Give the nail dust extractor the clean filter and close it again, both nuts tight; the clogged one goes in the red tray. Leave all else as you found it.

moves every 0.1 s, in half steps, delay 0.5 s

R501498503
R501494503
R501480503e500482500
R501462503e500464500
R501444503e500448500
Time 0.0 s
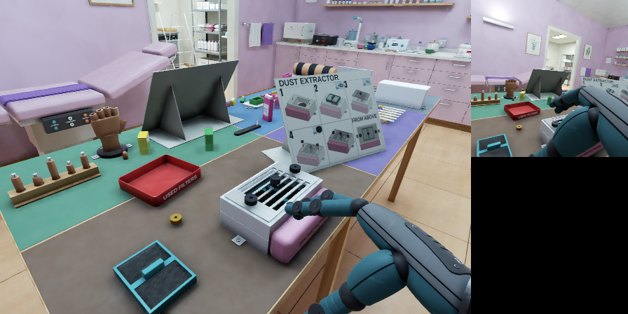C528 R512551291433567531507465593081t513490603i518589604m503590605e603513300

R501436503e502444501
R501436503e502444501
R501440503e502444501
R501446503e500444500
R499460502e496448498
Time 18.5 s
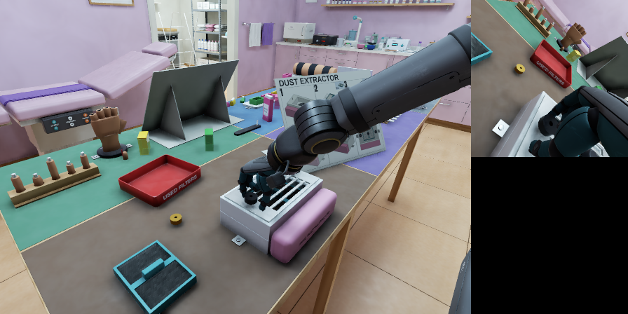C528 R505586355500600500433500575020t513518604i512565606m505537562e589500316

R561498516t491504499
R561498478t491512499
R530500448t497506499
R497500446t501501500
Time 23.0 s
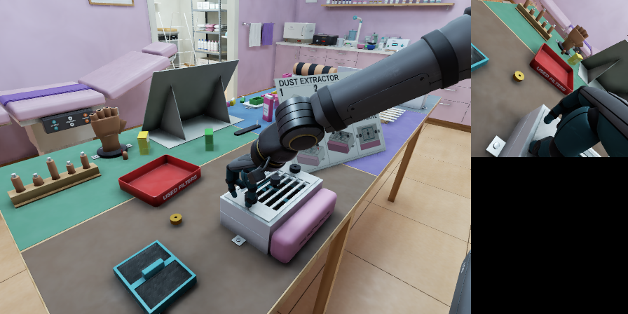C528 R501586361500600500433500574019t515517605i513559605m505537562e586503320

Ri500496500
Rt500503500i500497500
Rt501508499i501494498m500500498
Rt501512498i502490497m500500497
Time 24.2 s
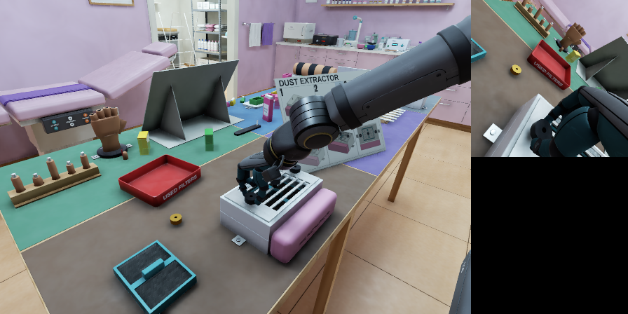C528 R506586361500600500433500574013t513521604i513556605m505537558e589501318

R502492501m500500498
R502478501
R489468490500498500500
R469464473500492500500m500501499
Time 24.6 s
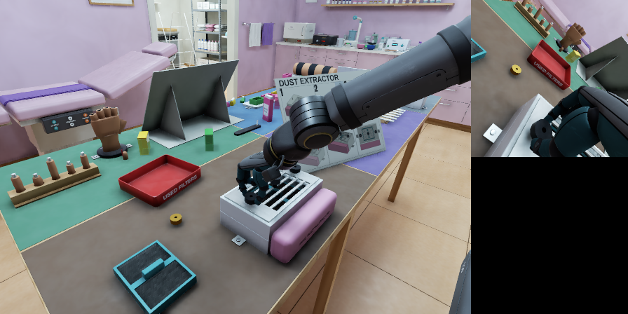C528 R506586361500600500433500574013t513521604i513556605m505537555e589501318

R446488449500486500500
R426526430500482500500
R424570426500484500500
R434604436500486500500
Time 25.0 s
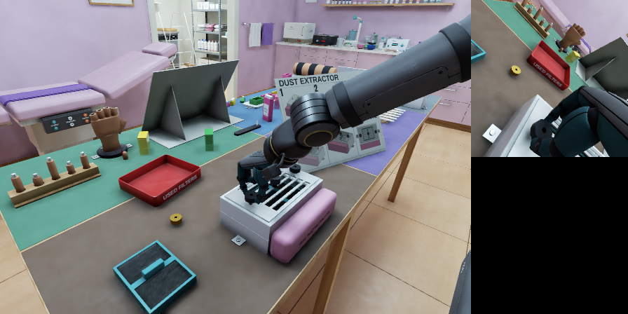C528 R505583360500600500433500574013t513521604i512556605m505537553e591500318

R455614456500490500500
R475602478499492502500
R491574491
R498540499
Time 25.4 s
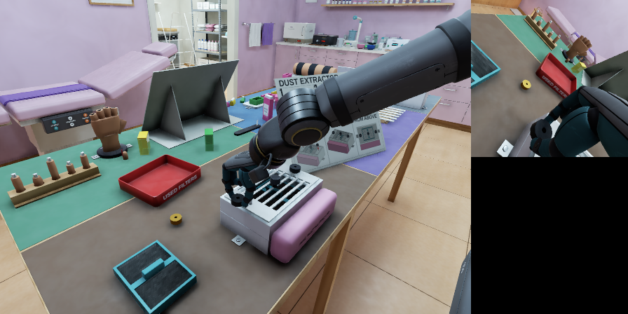C528 R494587349500600500427500568014t513521604i512556605m505538553e584503317

hold
hold
hold
hold
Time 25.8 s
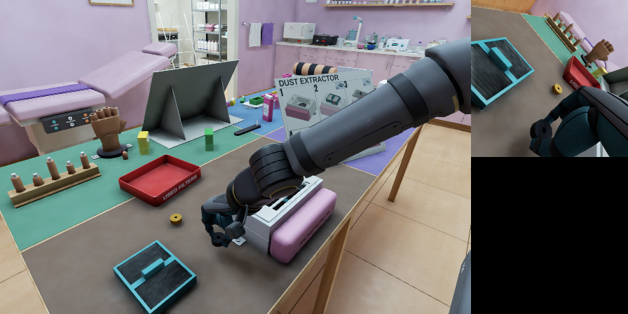C528 R489602345500600500424500565014t513521604i512556605m505538553e574511316

hold
hold
R501498503
hold
Rt500511497
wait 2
R502510501
R502522501t500508498i502492498
R502522501t500503500i501497500
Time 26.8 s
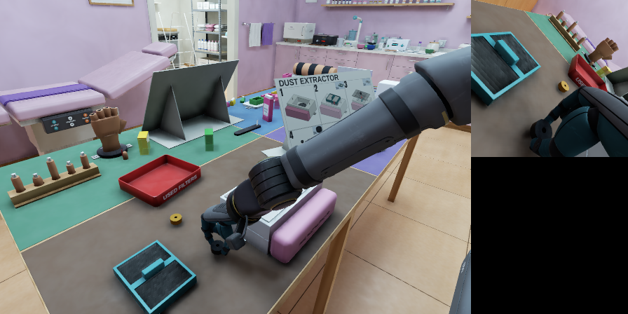C528 R489604345500600500424500565013t513521604i512556605m505538553e573512315

R502514501t500499500i500501500
Rt500499500i499501500
Rt500498500i499502500
Rt500498500i500502500
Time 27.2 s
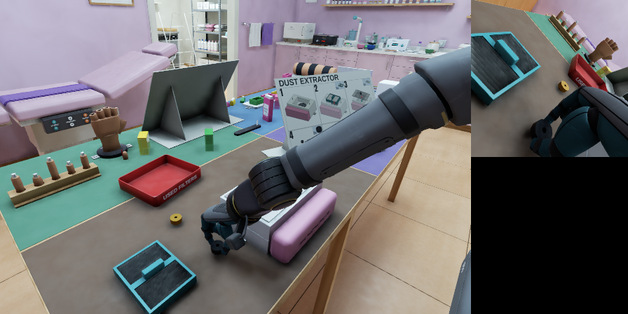C528 R489606345500600500424500565014t513521604i513556605m505538553e573512315

Rt500498500i500502500
Ri500502500m500499502
Ri500502500m500500505
Rt500499500m500500505
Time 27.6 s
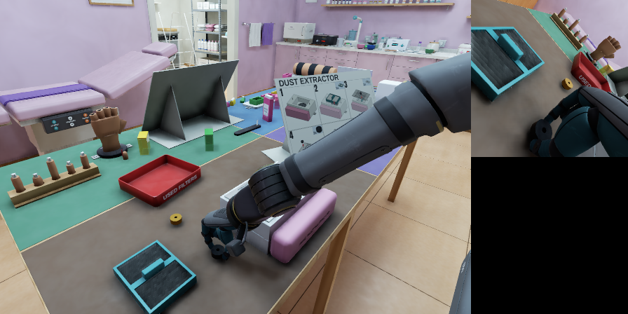C528 R489608345500600500424500564016t513519604i512558605m505538553e572513314

Rm500500505
Ri500501500m500500505
Rm500499504
Rm500500502
Rm500500501
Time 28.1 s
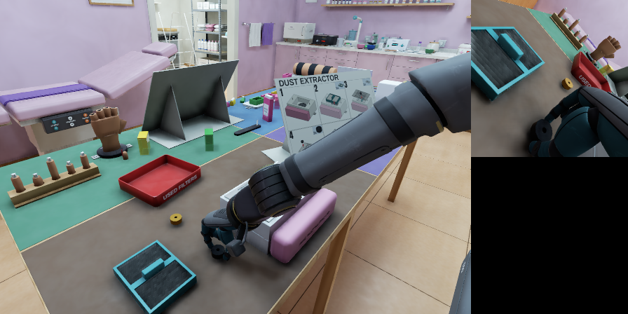C528 R489608345500600500424500565019t513517604i512561605m505537557e572513314

Rm500500501
hold
R501490503
R501476503
R505450507500502500500
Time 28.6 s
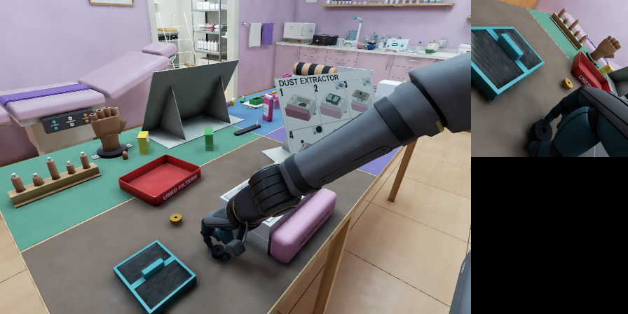C528 R489608345500600500424500565020t513517604i512562605m505536562e572513314

R512422511500506500500
R531400527500514500500
R554386551500520500500
R578388575500524500500
R596400593500526500500
R608418604499528497500
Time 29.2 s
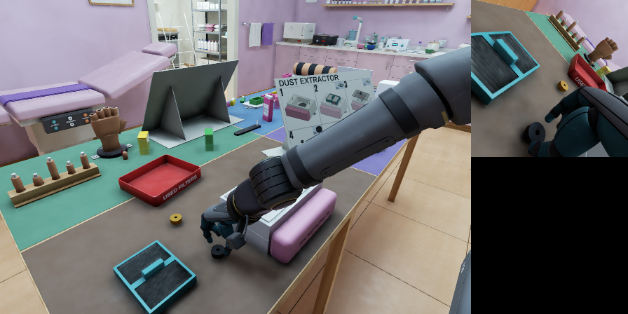C528 R490601346500600500424500565020t513517604i512562605m505536562e575510315

R616436611499530497500
R620452615499530497500
R624466617500532500500
R623480619500532500500
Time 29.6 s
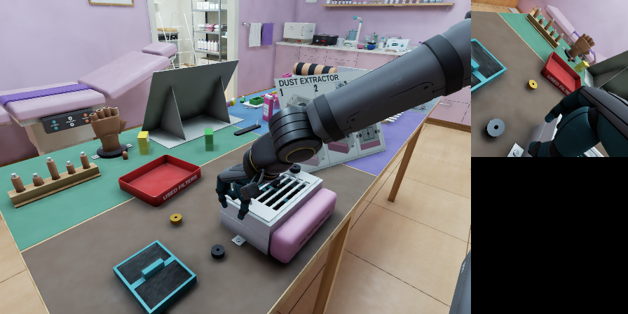C528 R500583356499600500433499574020t513517604i512562605m505536562e588501317

R622496616500534500500
R604516600501530498500
R576538574501526498500
R543542543
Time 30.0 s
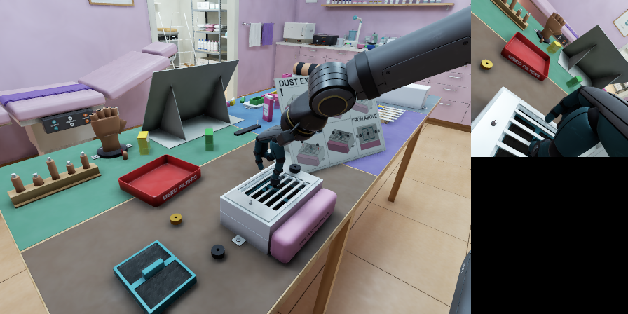C528 R520574374500600500446500584020t513517604i512562605m505536562e599496318

R521530520500510500500
R507512508500504500500
hold
hold
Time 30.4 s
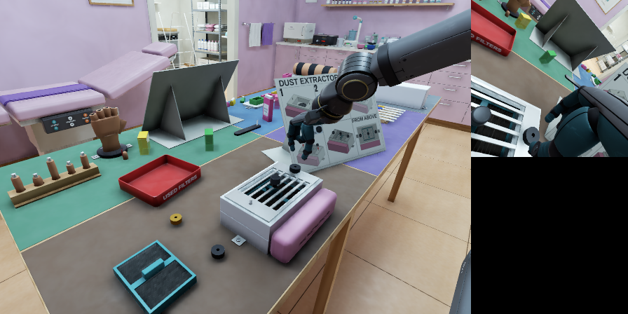C528 R538575391500600500462500592020t513517604i512562605m505536562e603496319

hold
hold
R506518497t500502500i501498500
R513534493t500506499i501494499m500500499
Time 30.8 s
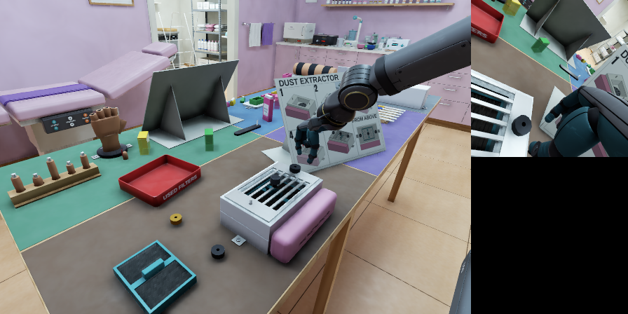C528 R540579393500600500466500594020t513517604i512562605m505536562e602496321

R515546492t500502500i500498500m499500500
R508544493t500506499i500495499m500500499
R486532488t500498501i500502501m500500501
R464516479
R447504472
R438500476t500498500i500501500
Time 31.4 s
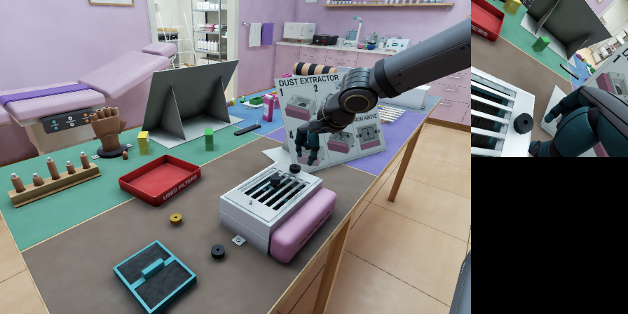C528 R542583392500600500466500594015t513520604i513558605m505536562e601496321

R437500508i502494499
R453500546i503488499
R493498562
R526500550i500499500
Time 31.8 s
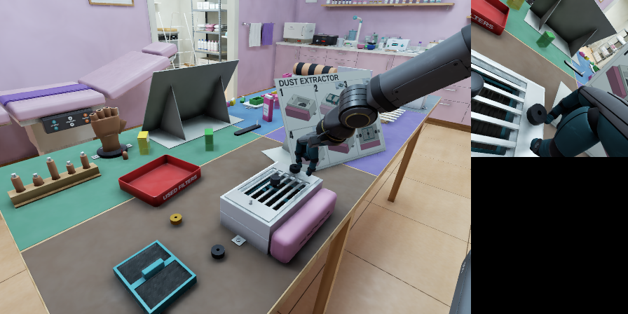C528 R540587391500600500467500594018t513519605i512562606m505536562e598498321

R551498531
R563498522
R564500491t494504500
R551500459t491511499
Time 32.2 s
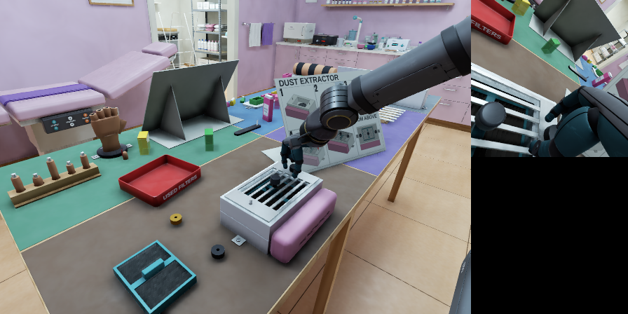C528 R530587393500600500466500594018t513518604i513560605m505536563e592501325

R510500442t494509499
R473498452t497503499
R451500470t499500500
R439500479e476510508
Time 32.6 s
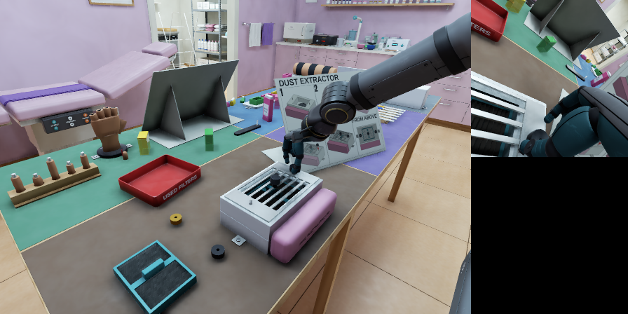C528 R537587397500600500466500594027t519509605i513560605m505536563e596499325

R437500508i502493500
R454500544i503488499
R493500562
R526500550i500499500
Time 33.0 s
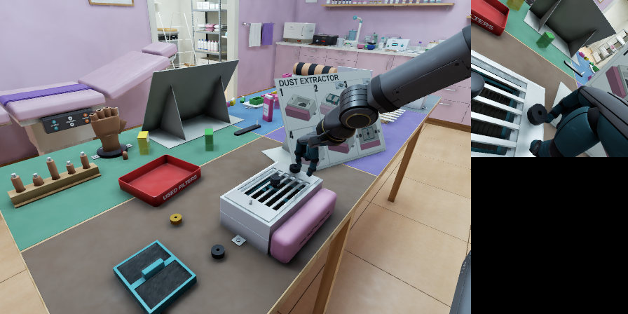C528 R540587391500600501467499594018t512520604i511564605m505536563e598497321

R550498533
R562498524
R563500492t494504500
R551500459t492511499
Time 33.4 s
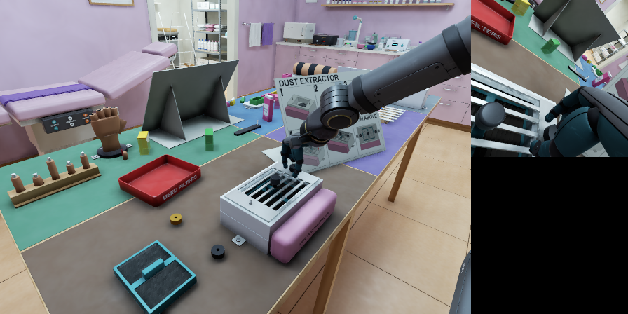C528 R530587393500600500466500594017t512518604i513560605m505536563e593501326

R510500442t495508499
R475500453t498502500
R451500469
R439500479
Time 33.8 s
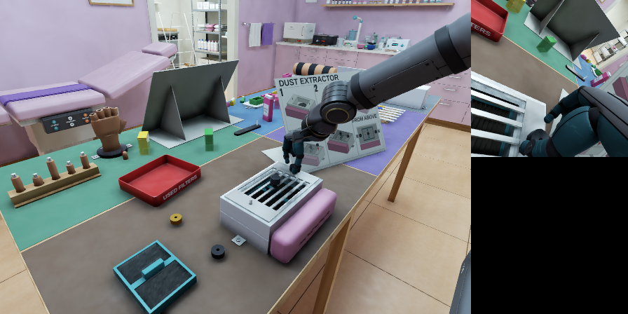C528 R537587397500600500466500594027t519509605i513560605m505536563e597499326

R437500508
R453500543i503488499
R491500561
R526500550i500499500
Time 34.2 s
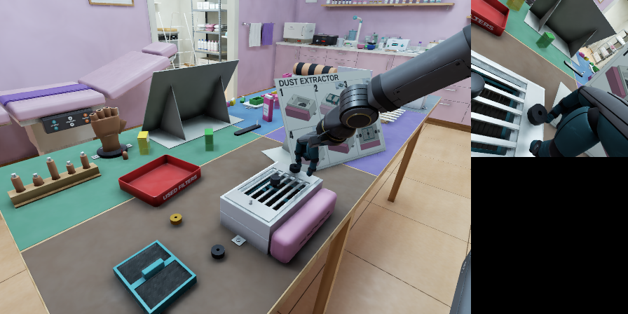C528 R540587390500600501467499594019t512519604i511564606m505536563e598497322

R550500533
R562498524
R565500493t494504499
R551500459t492510499
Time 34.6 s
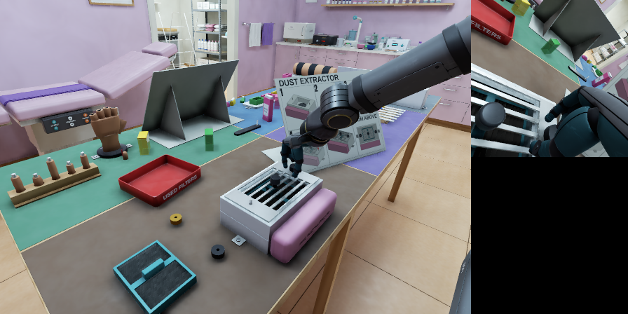C528 R530587393500600500466500594018t512518605i513560605m505536563e593501325

R510500442t495509498
R475500453t498502500
R451500469
R439500479
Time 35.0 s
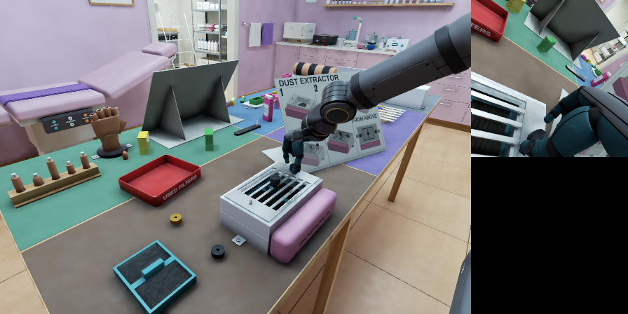C528 R538587397500600500466500594024t516512605i513560605m505536563e597499326

R437500508
R454500544i503488499
R493500562
R528500551i500499500
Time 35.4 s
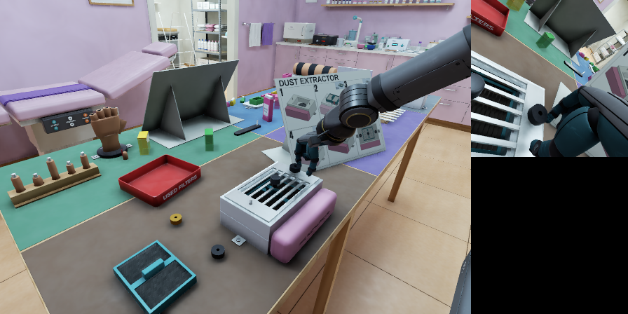C528 R540587390500600501467499594019t512519604i511564606m505536563e598497321

R550498533
R562498524
R563500492
R554500458t490511499
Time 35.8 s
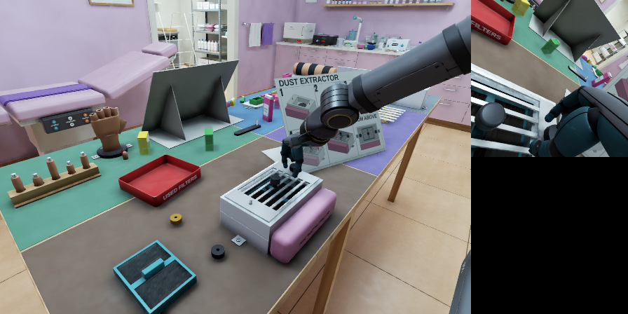C528 R530587393500600500466500594018t512518605i513560605m505536563e593501325

R531500446t495508499
Rt499502499
Rt501500500
hold
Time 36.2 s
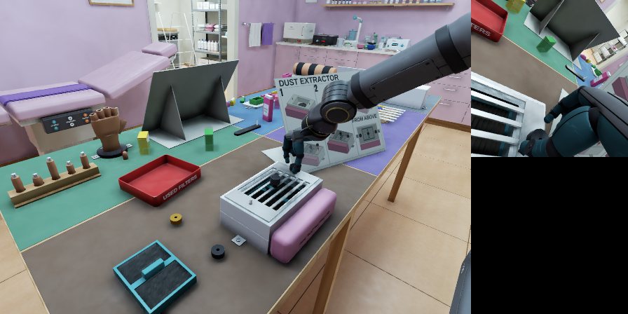C528 R537586397500600500466500594027t519509605i513560605m505536563e597499325

hold
hold
hold
hold
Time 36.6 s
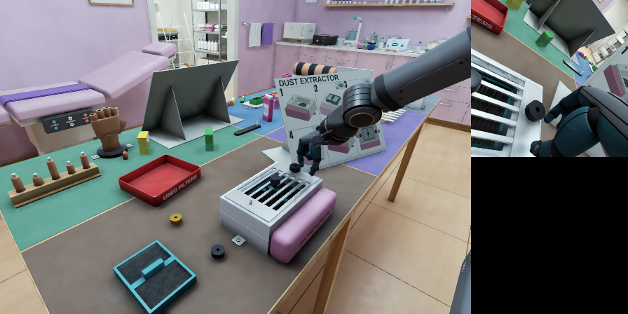C528 R543586391500600501466499594017t511519604i513560605m505536563e601496321

R500500500
hold
hold
R500500500
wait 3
R480500496
R460502490
R444502482
R435500482
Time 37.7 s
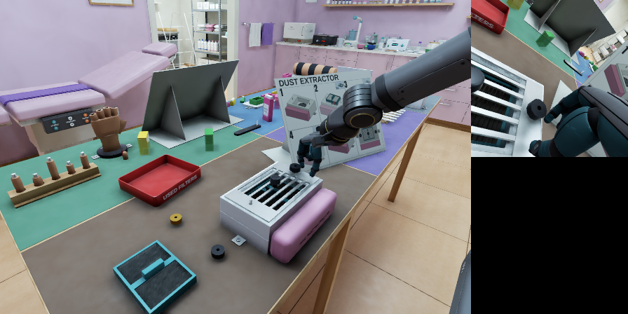C528 R542587390500600500466500594018t513518604i513560605m505536563e601496321

R433500508
R452500545i503487499
R491498561
R526500550i500499500
R551498531
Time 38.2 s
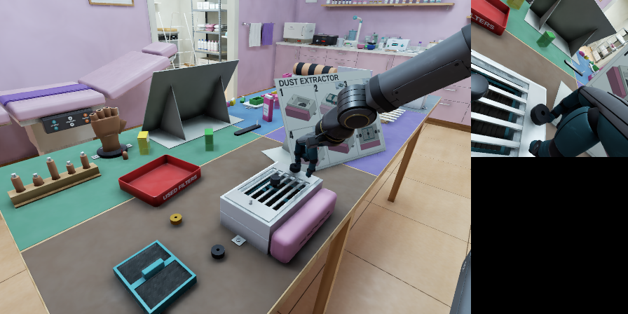C528 R538587390500600500467500594022t513518604i511570606m505536563e597498322

R563498522
R563500492
R551500459t490510499
R510500442t494509499
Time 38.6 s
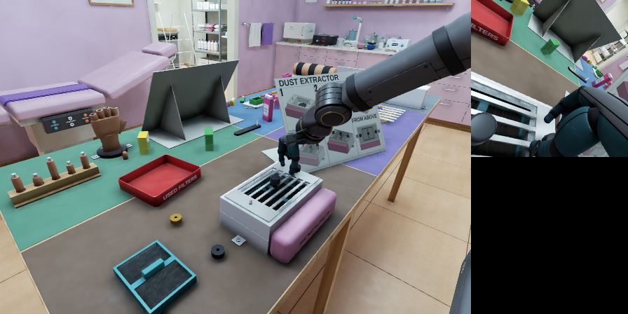C528 R531587395500600500466500594018t514518605i513559605m505536563e593501326

R476498451t499502500
R451500470
R439500479
R436500510
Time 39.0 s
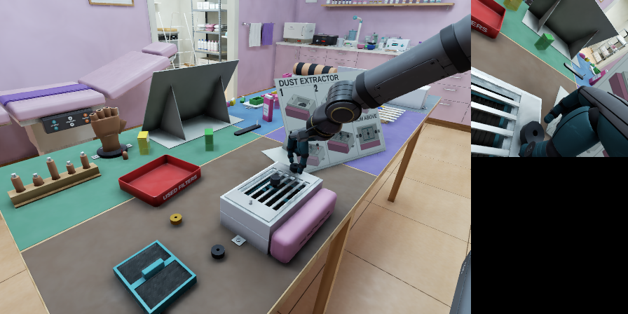C528 R540587397500600500466500594021t515515605i513560605m505536563e598498324

R454500544i503487499
R493500562
R526500550i500499500
R550498533
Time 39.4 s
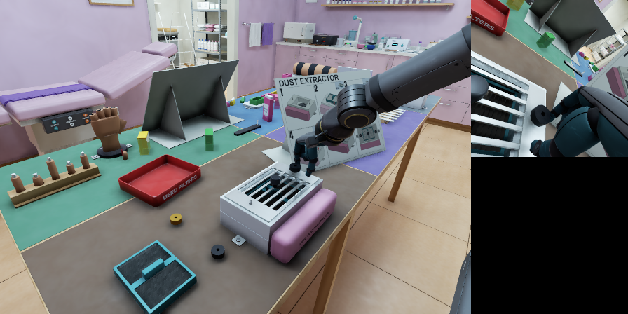C528 R537586390500600500467499594022t512519605i511570606m505536563e597498321

R561498521
R561500491
R551500459t490510499
R510500442t494509498i500501500
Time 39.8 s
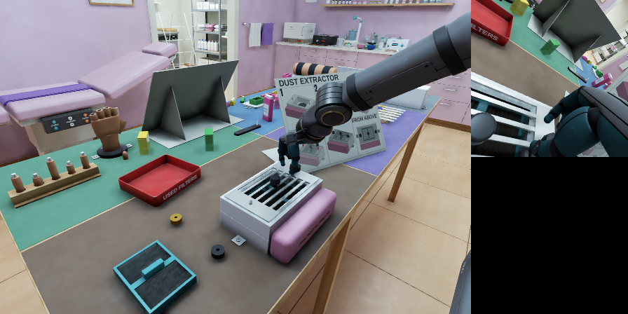C528 R531587395500600500466500594018t514517605i514559605m505536563e593501326

R476500451t499502499
R451500469
R439500479i501498500
R436500510t501499501i502492500
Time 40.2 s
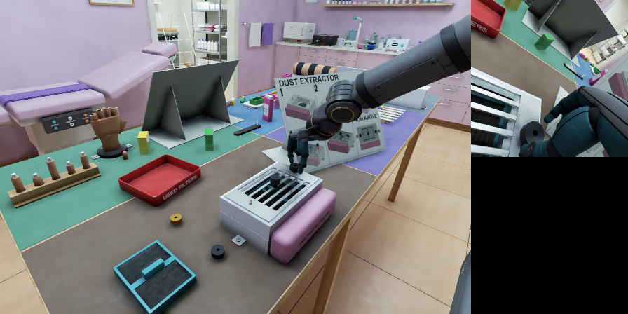C528 R540586397500600500466500594021t514515605i513560605m505536563e598498324

R454500544i503487500e470524541
R493500562i501493499
R526500550i500499500
R550498533
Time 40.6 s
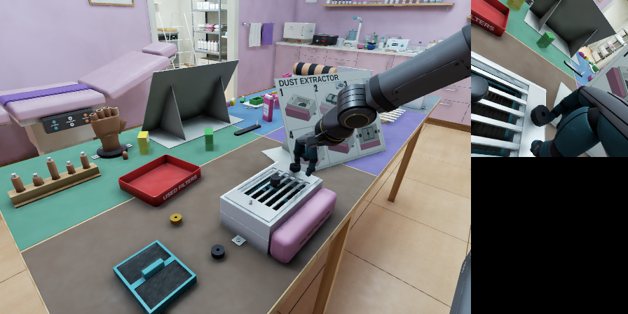C528 R537586390500600501467499594022t512519604i511570605m505536563e597498321

R560498523
R563500492t494504499
R551500459t492510499
R512500443t494509499
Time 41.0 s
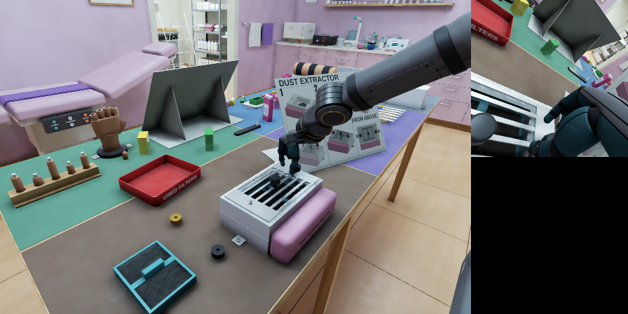C528 R531587395500600500466500594018t514517605i513559605m505536563e594501327

R476500451t497502500
R451500470t499500500
R439500479
R436500510i502493499
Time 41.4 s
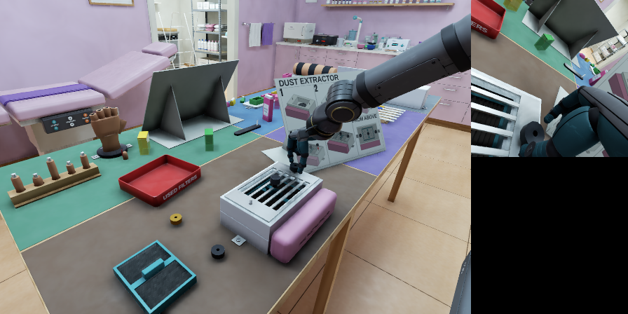C528 R540586397500600500466500594021t515515605i513560606m505536563e599498324

R453500543i503487499
R491500561i501493499
R526500550i500499500
R550498533
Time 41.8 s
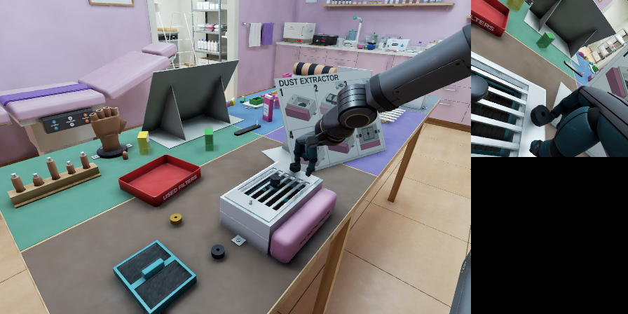C528 R538586390500600501467499594022t512519605i511570606m505536563e598498322

R563498522
R563500492t494503500
R551500459t491510499
R510500442t494509499i500501500
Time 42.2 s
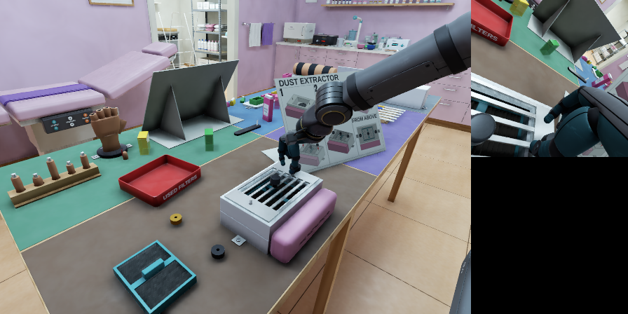C528 R531586396500600500466500594019t516517605i513559605m505536563e594501327

R474498450t498503499
R451500469t499500500
R439500479
R441502510i502491500
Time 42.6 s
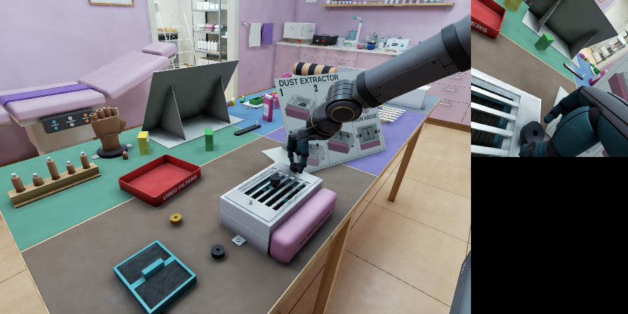C528 R540586397500600500466500594021t515514605i513560605m505536563e599498324

R458500546t501499500i502487499
R493500562i501494499
R526500550i500499500
R550498533i499502500
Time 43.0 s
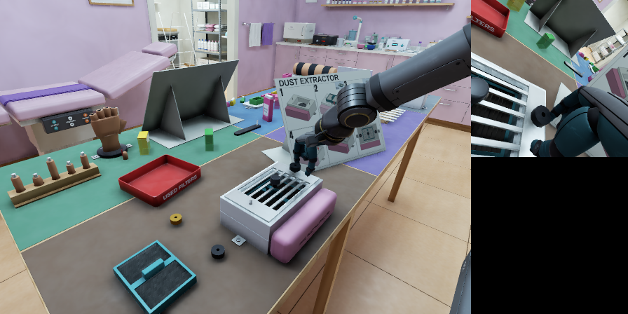C528 R537586390500600501467499594022t512519604i511570605m505536563e598498322

R560498523
R560500493
R549500458t494512499
R531500446
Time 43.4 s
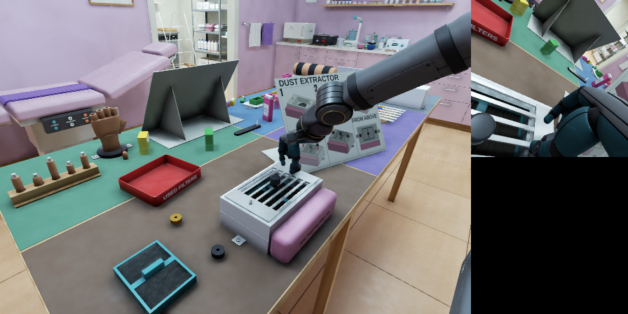C528 R531586395500600500466500594017t513518604i514558605m505536563e594500326

R515498463t499502500
Rt501499500
hold
hold
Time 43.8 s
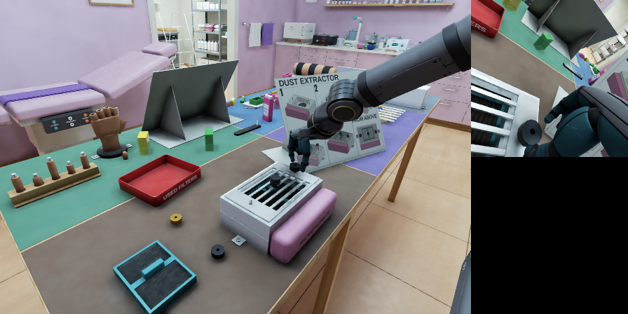C528 R541586395500600500466500594019t513517604i513560605m505536563e599498324

hold
R480502496
R460502490
R442502481
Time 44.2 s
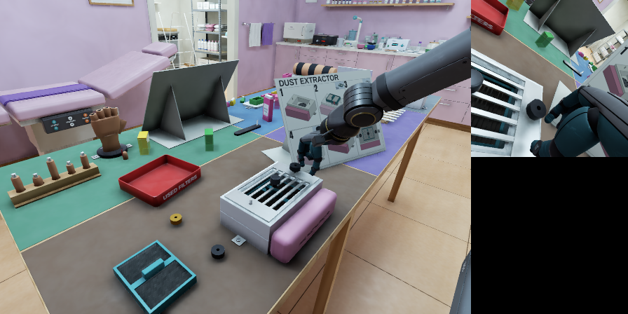C528 R542586391500600500466500594017t512519604i513560605m505536563e601496321

R438500481
R439502509i502492500
R458502546i502488500
R492500562
